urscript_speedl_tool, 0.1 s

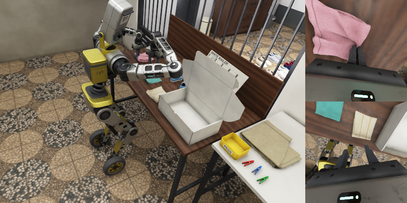R 69 782 1326, 0 100 0, 86 0 -51, 50. L -60 998 1847, 0 100 0, -87 0 -49, 3. Base. Camera 1824, 5 64 76, 100 -8 0

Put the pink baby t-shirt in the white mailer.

speedl(in_tool([0.000, 0.000, 0.000, 0.00, 0.00, 0.00]), a=5) # right
rq_move(139) # right
speedl(in_tool([0.003, -0.011, -0.057, 0.00, 0.00, 0.00]), a=5) # left
rq_move(242) # left
set_base([0.000, 0.000, 0.00])
